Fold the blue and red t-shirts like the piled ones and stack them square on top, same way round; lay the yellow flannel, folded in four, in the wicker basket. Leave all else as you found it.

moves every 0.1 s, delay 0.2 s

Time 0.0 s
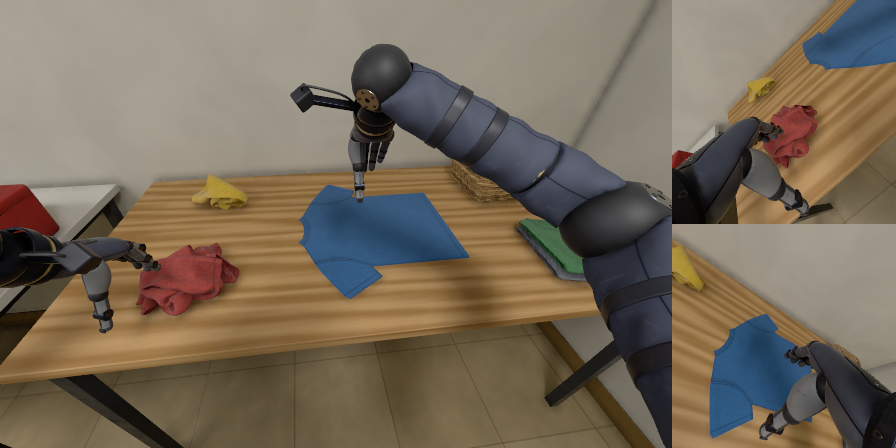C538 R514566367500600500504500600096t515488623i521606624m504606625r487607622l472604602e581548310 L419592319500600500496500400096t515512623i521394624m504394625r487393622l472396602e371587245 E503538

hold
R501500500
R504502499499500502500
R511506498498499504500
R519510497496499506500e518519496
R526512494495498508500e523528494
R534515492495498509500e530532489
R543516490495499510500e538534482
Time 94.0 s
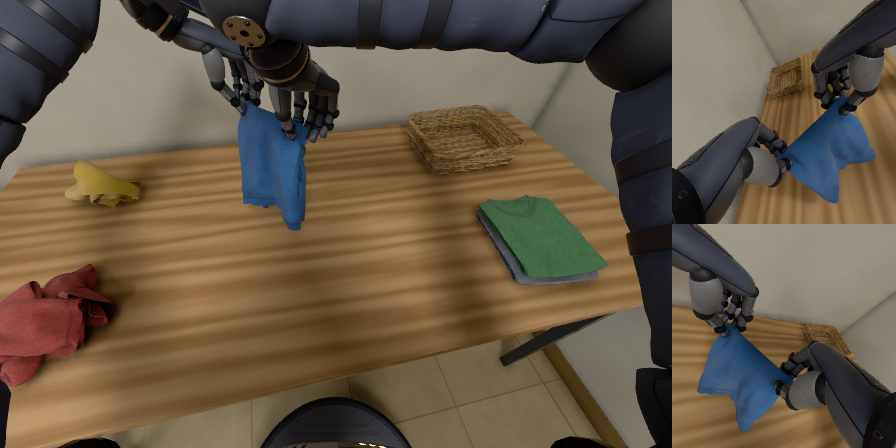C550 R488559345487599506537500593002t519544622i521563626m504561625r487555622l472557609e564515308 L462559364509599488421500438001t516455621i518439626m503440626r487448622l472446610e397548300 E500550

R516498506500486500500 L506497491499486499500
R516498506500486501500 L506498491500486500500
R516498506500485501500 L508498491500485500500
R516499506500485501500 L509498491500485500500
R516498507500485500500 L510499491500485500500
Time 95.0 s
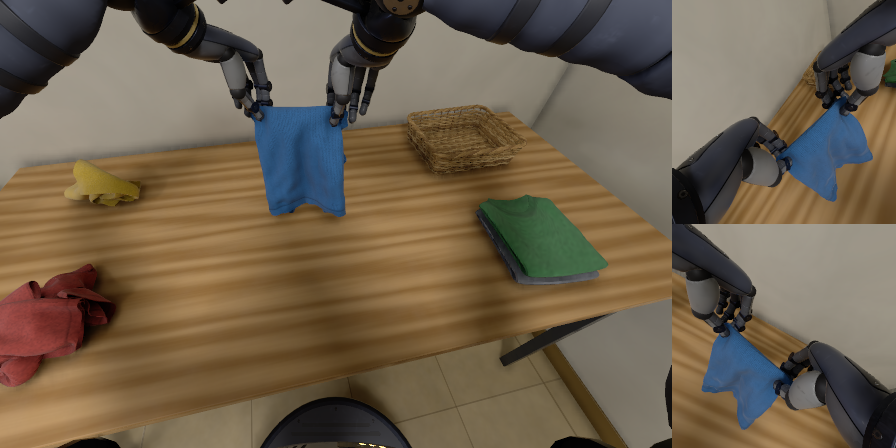C550 R504557351484599497482500598002t520544622i521563626m504560626r487555622l472556609e592524306 L472557355516599495466501406001t516455621i518439626m503440626r487447622l472446610e393543295 E500550

R515499508500484501500 L516500489499484500500e511487506
R514499508500484501500 L516499489500484500500
R514499508500485500500 L517499489500485500500
R511500507500488500500 L514500491500488500500
R507500505499491500500 L509500494500491500500
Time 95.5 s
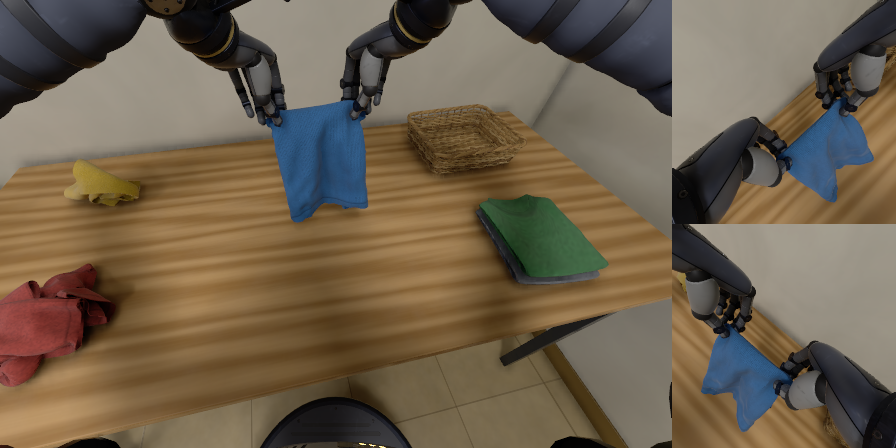C550 R512556355485599493454500589002t520544622i521563626m504560625r487555622l472556609e600531304 L480556349517599500495500400001t516455621i518439626m503440626r487447622l472446610e398537298 E500550

R503500502 L504499496
hold
hold
L500500500
hold
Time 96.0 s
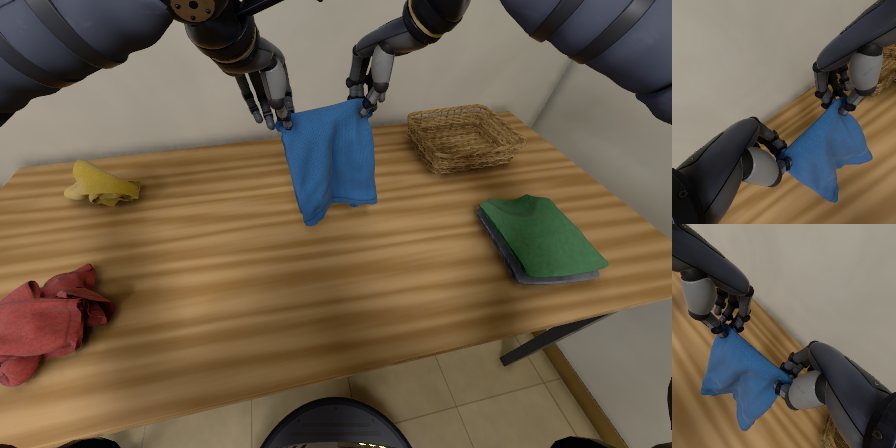C550 R514556357486599490445501583002t520544622i521563626m504560625r487555622l472556609e601534304 L484556347517598501506500400001t516455621i518439626m503440626r487447622l472446610e402534300 E500550

hold
B500500499
B500500496
B500500490
L500500500500499500500 B500500484
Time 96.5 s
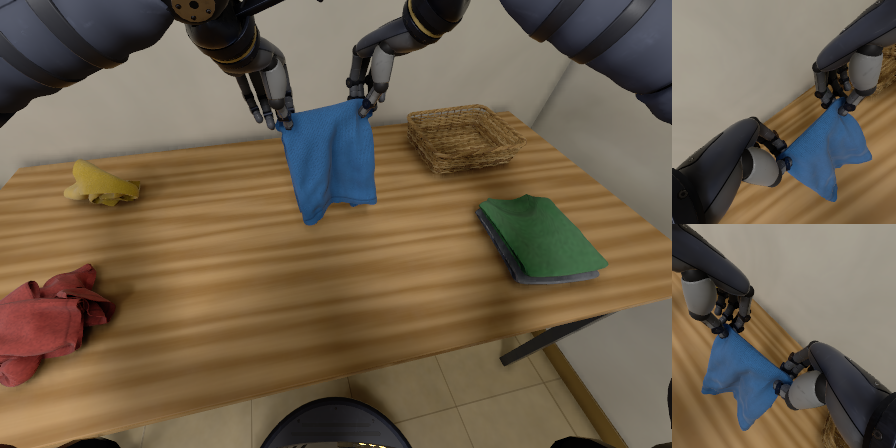C550 R515556357486599490445501584002t520544622i521563626m504560625r487555622l472556609e601534304 L484557347517598501505500400001t516455621i518439626m503440626r487447622l472446610e402534300 E500550

B500500478
L501500500500500500500 B500500472
R501499500 B500500466
L501499499 B500500461
B500500456
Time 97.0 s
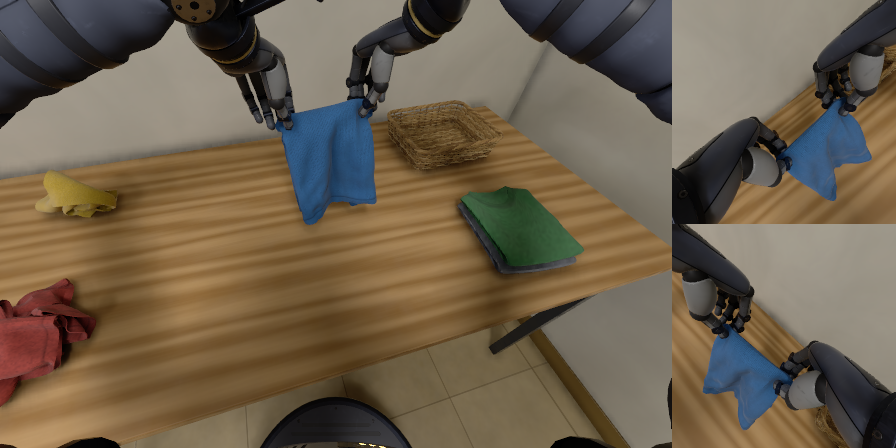C550 R514556357486599490445501584002t520544622i521563626m504560625r487555622l472556609e600534305 L484557347517598501506500400001t516455621i518439626m503440626r487447622l472446610e401534299 E500550

R502500499 B500500451
L501500500 B500500446
B500500442
B500500437
B500500433
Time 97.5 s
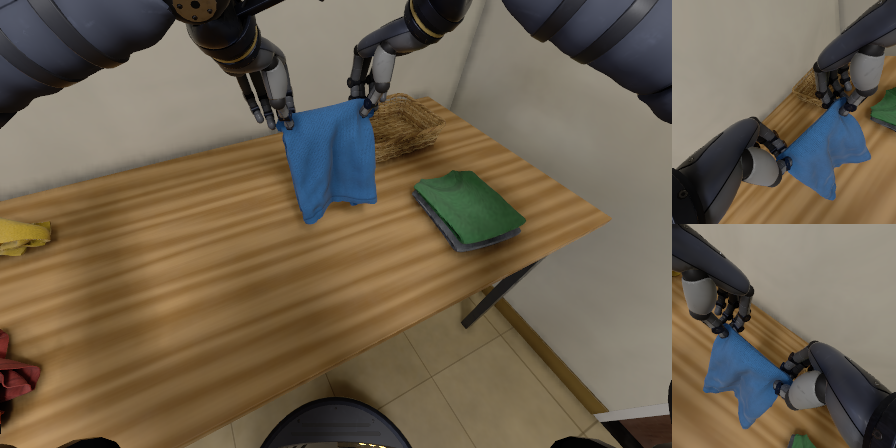C550 R515556357486599490445501584002t520544622i521563626m504560625r487555622l472556609e600534306 L484557347517598501506500400001t516455621i518439626m503440626r487447622l472446610e401534298 E500550

B500500430
B500500427
B500500423
B500500420
B500500418
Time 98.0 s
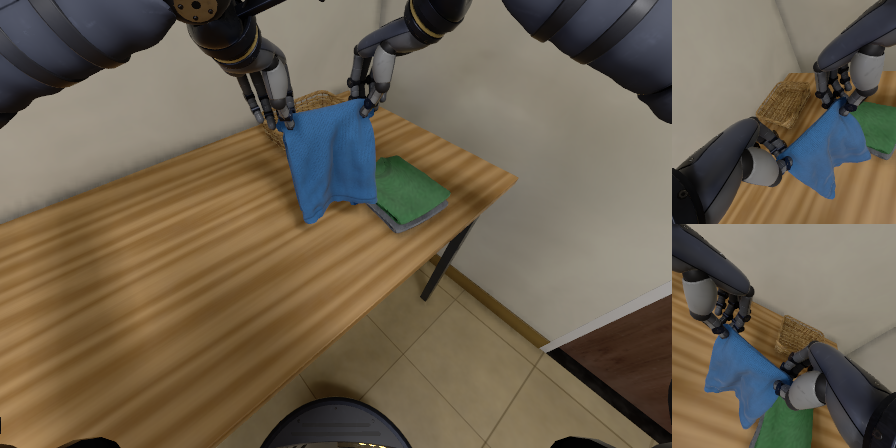C550 R515556357486599490445501584002t519544622i521563626m504560626r487555622l472556609e599534306 L484557347517598501506500400000t517455621i518439626m503440626r487448622l472446610e400534298 E500550

B500500417
B500500415
B500500414
R501499500 B500500413
B500500413
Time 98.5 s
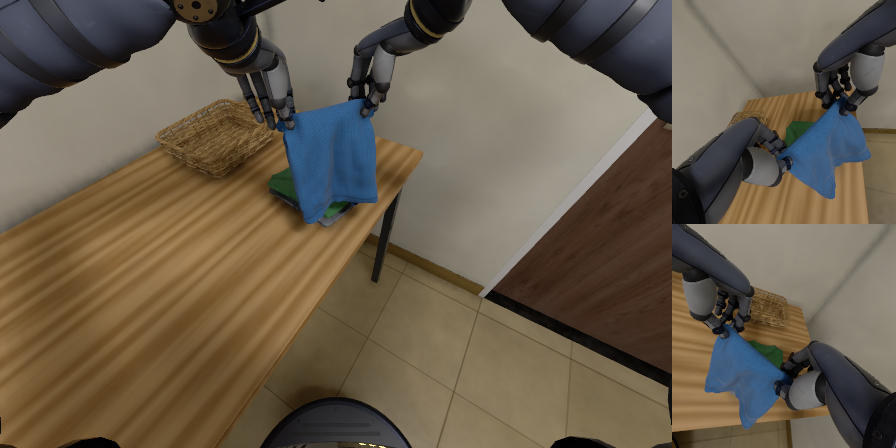C550 R515556357486599490445501584002t519544622i521563626m504560626r487555622l472556609e599534307 L484557347517598501506500400000t517455621i518439626m503440626r487448622l472446610e400534297 E500550

B500500413
R500500499 B500500413
B500500414
B500500416
B500500418
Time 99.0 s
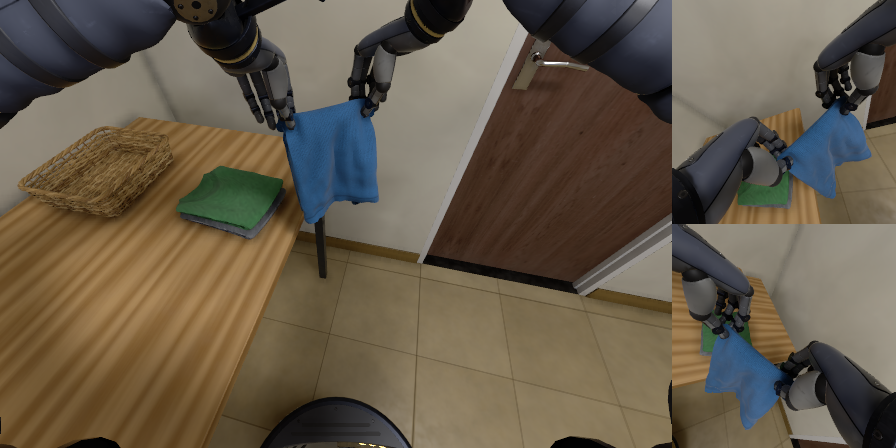C550 R515556357486599490445501583002t518544622i521562626m504560626r487555622l472556609e599534307 L484557347517598501506500400000t518455621i518439626m503440626r487448622l472446610e400534297 E500550

B500500420
B500500422
B500500425
B500500429
B500500433
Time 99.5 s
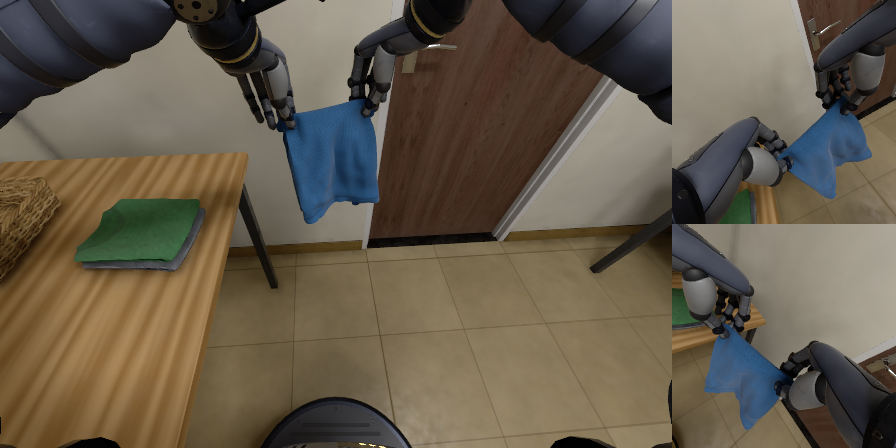C550 R515556357486599490445501584003t518544622i521562626m504561626r487555622l472556609e599534306 L484557347517598501506500400000t519455621i518439626m503441625r487448622l472446610e400534298 E500550

B500500437
B500500441
R499499500 B500500445
B500500450
B500500455
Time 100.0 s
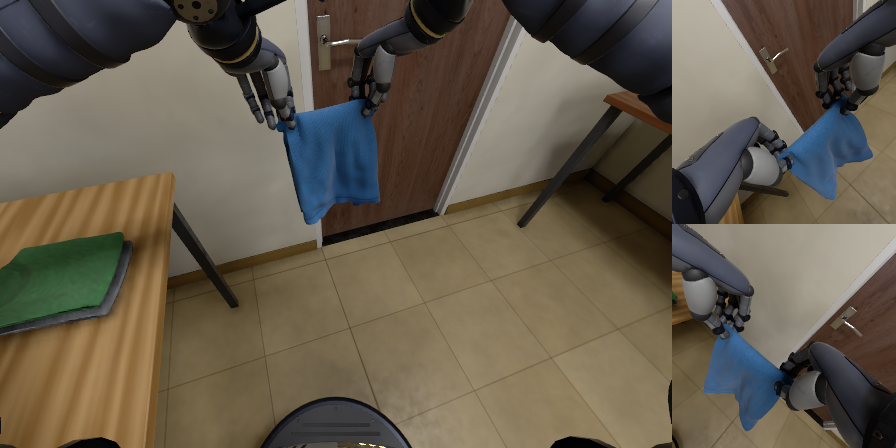C550 R515556357486599490445501584003t518544622i521562626m504561626r487555622l472556609e600534306 L484557347517598501506500400000t519455621i518439626m503441625r487448622l472446610e401534299 E500550

B500500460
R499500499 B500500465
B500500471
B500500477
L498500499 B500500483
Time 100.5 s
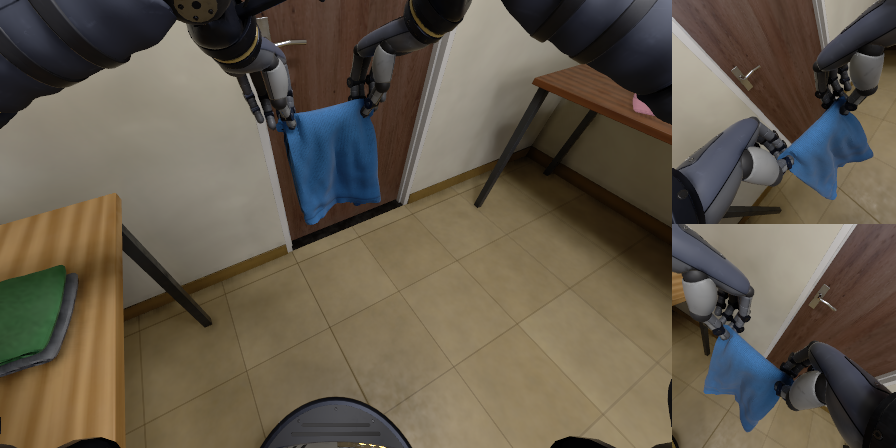C550 R515556357486599490445500584003t517544622i521562626m504561626r487555622l472556609e601534305 L484557347517598501506500400000t519454621i518439626m503441625r487448622l472446610e402534300 E500550

R498499500 B500500489
B500500495
B504500499
R500500500 B513500500
B525500500
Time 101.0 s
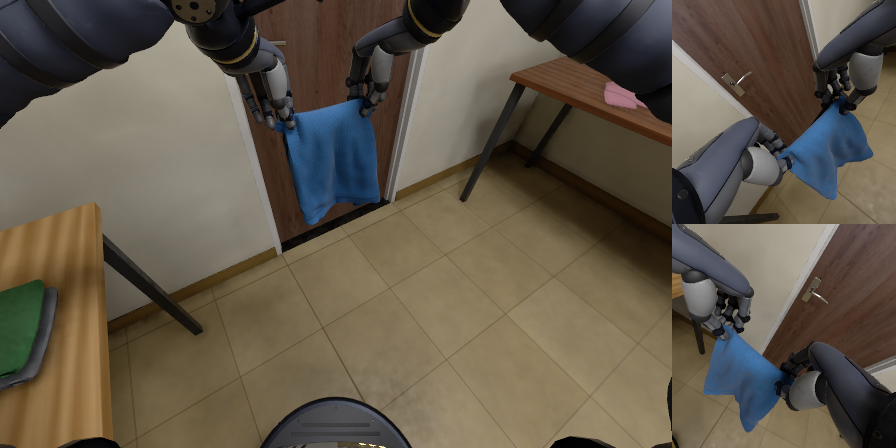C550 R514556357486599490445501584003t517544622i521562626m504561626r487555622l472556609e601534304 L484557347517598501506500400000t519454621i518439626m503441625r487448622l472446610e402534300 E500550

B537500500
B547500500
B555500500
B560500500
B564500500
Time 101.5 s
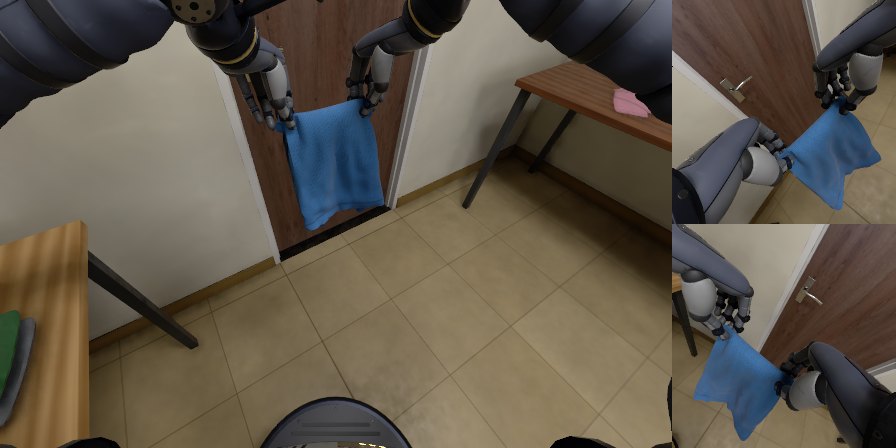C550 R514556357486599490445500584003t517544622i521562626m504561626r487555622l472556609e601534301 L484557347517598501506500400000t519454621i518439626m503441625r487448622l472446610e402534298 E500550

B566500500
L500500501 B566500500
B563500500
B557500500
B549500500
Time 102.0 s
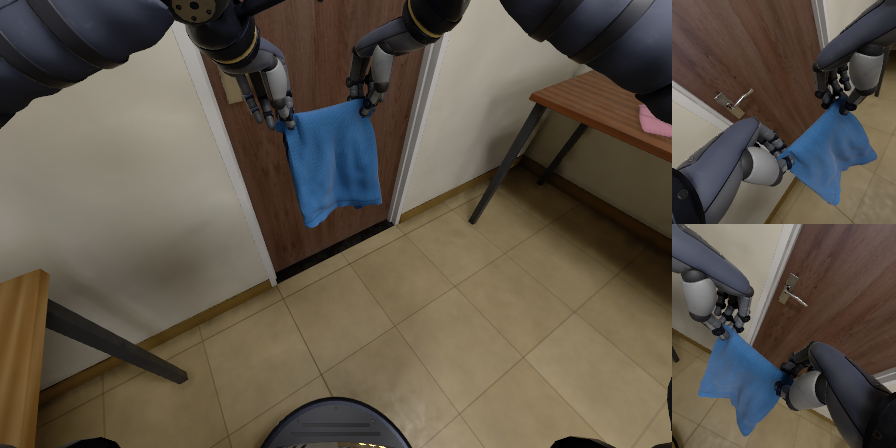C550 R514556357486599490445501584003t517544622i521562626m504561626r487555622l472556609e601534300 L484557347517598501506500400000t519454621i518439626m503441625r487448622l472446610e402534297 E500550

B540500500
B530500500
B518500500
R500498497501500500500
B501500504
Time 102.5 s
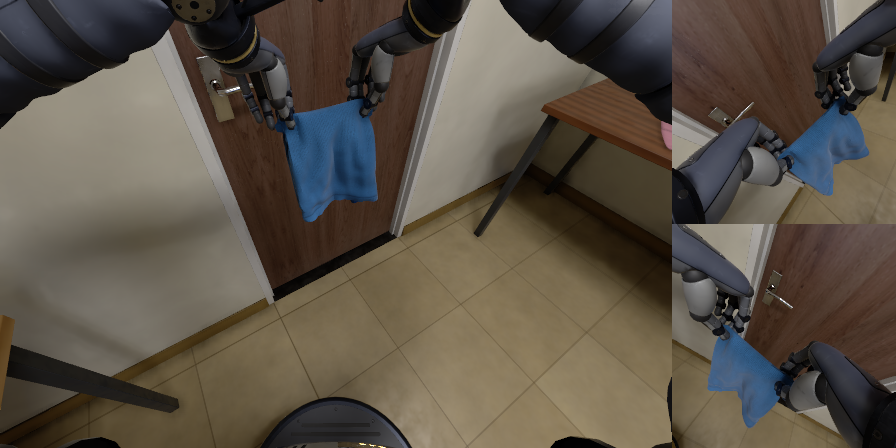C550 R514557357486599490445501584003t517544622i521562626m504561626r487555622l472556609e601534302 L484557347517598501506500400000t519454621i518439626m503441625r487448622l472446610e402534299 E500550

Rt500513495i499487496 B500500510
Rt500512495i499488496 B501500518
B502500524
Ri499488496 L498501501 B503500530
B503500536
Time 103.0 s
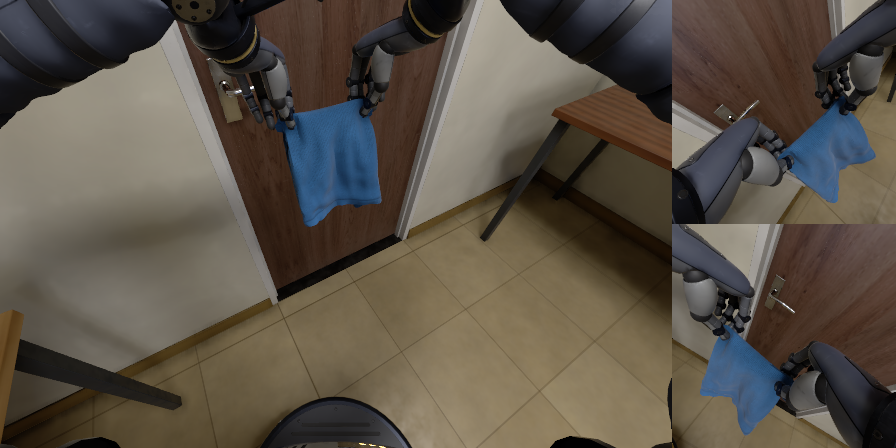C550 R514556357486599491445500583003t517544622i521562626m504561626r487555622l472556609e602534303 L484556347517598501506500400000t519454621i518439626m503441625r487448622l472446610e403534301 E500550

R499499499 B503500542
L499499499 B503500547
B504500553
B505500558
L499500500 B506500563
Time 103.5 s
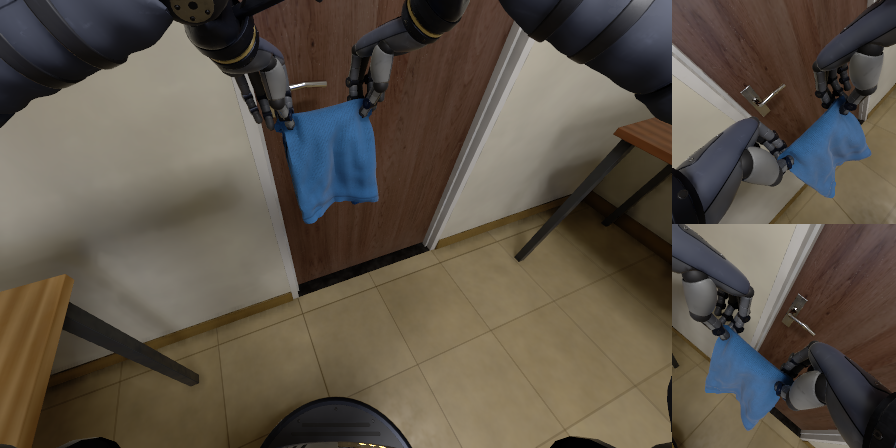C550 R514556357486599491445500583003t517544622i521562626m504561626r487555622l472556609e603534302 L484557347517598501506500400000t519454621i518439626m503441625r487448622l472446610e404534302 E500550

R499500500m500494497 B506500567
R499500500500499500500 B506501571
B506501574
L499499499 B506501577
B506501580
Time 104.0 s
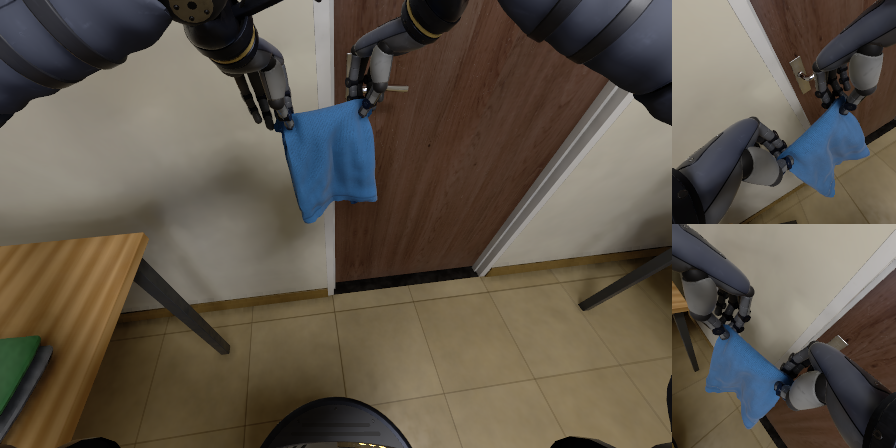C550 R514556357486599490444500583003t518544622i521562626m504560626r487555622l472556609e603534301 L483557347517598501506500400000t519455621i518439626m503441625r487448622l472446610e404534303 E500550

B507501582
B507501584
B507501585
B507501586
L499500499 B507501586
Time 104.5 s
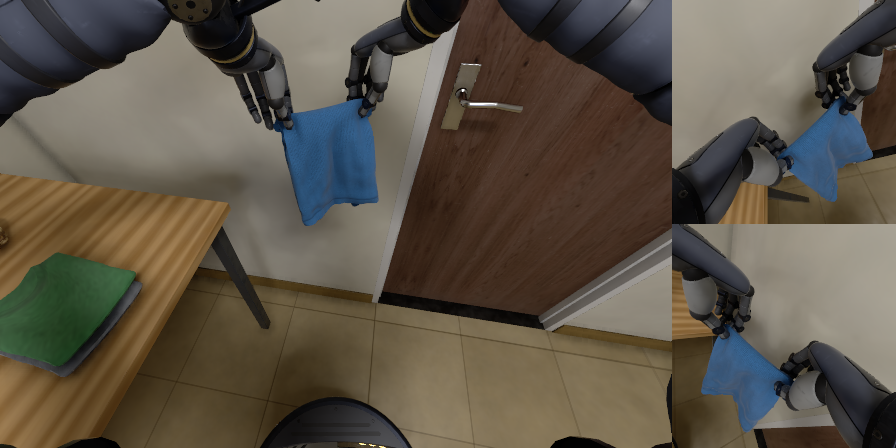C550 R514556357486599490444500583002t518544622i521562626m504560625r487555622l472556609e604534300 L483556347517598501506500400000t519455621i518439626m503441625r487448622l472446610e405534303 E500550

L499500499500499500500 B507501585
B507501584
B507501584
B506501582
B506501580
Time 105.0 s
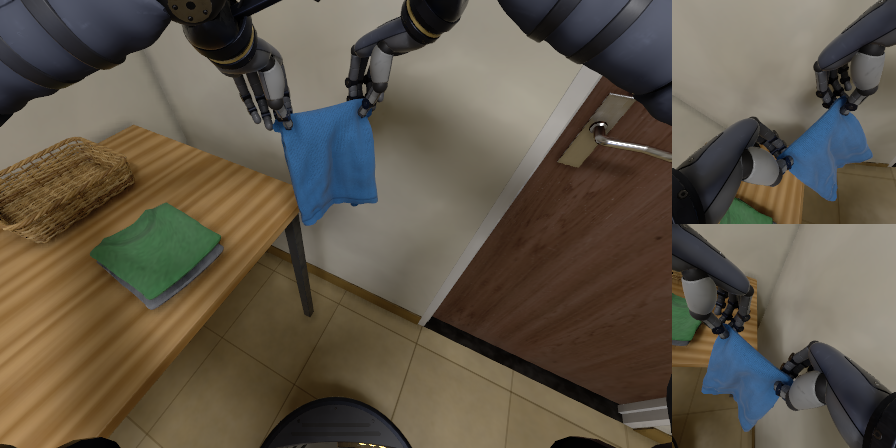C550 R514556357486599490444500583002t518544622i521562626m504560625r487555622l472556609e604534300 L483557347518598501507500400000t518455621i518439626m503441625r487448622l472446610e404534303 E500550

B506501577
Lm501512494 B506501574
L501500500 B506501570
B505501566
B505501561
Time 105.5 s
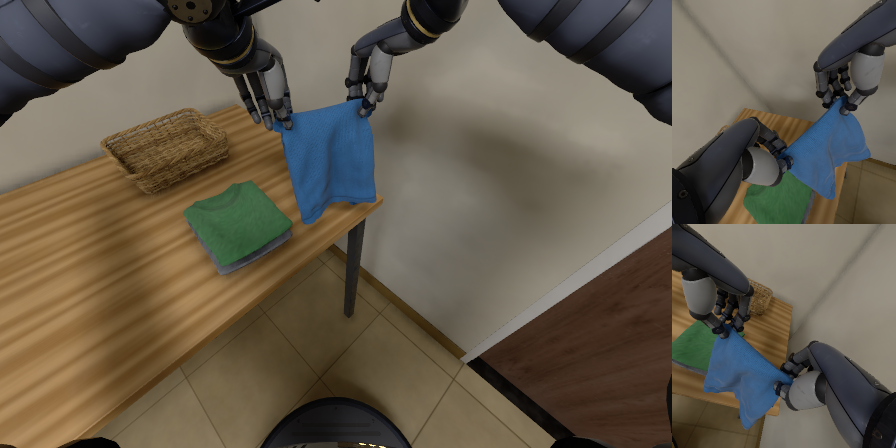C550 R514556357486599490444500583002t519544622i520562626m504560625r487555622l472556609e603534301 L483557347518598501507500400000t518455621i518439626m503441625r487448622l472446610e404534302 E500550

B505501557
B504501552
B503501547
R501499499 B503501541
L501499499 B503501535
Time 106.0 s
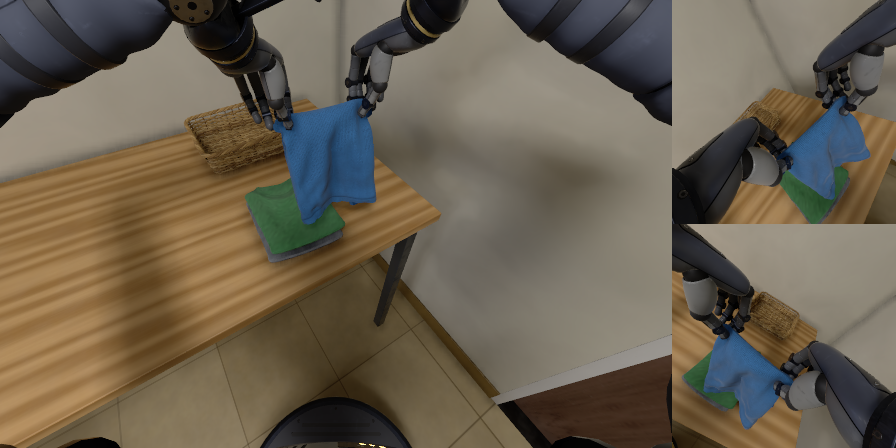C550 R514556357486599490444500583002t519544622i520562626m504560625r487555622l472556609e603534302 L483557347518598501507500400000t518455621i518439626m503441625r487448622l472446610e404534302 E500550

B502501529
R502500500 B501501523
B501501517
R502500499500501500500 L501499499 B501501511
hold
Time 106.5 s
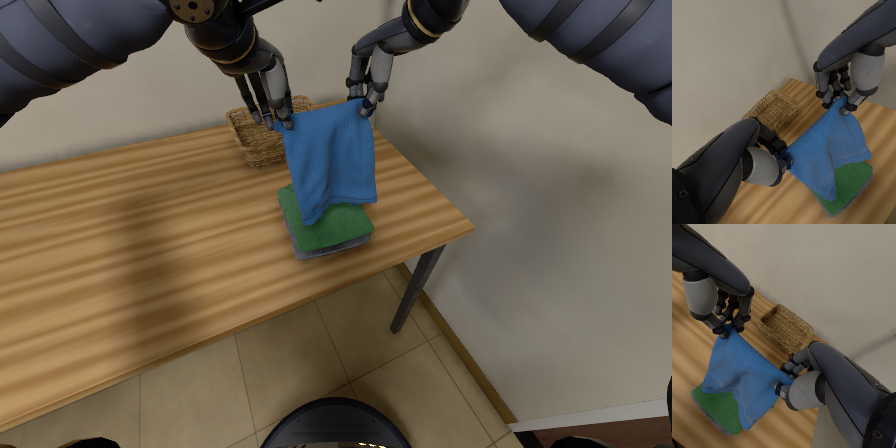C550 R514556357486599490444500583002t519544622i520562626m504560625r487555622l472556609e602534303 L484557347518598501507500400000t518455621i518439626m503441625r487448622l472446610e403534301 E500550

hold
L501500500
hold
hold
B500500500
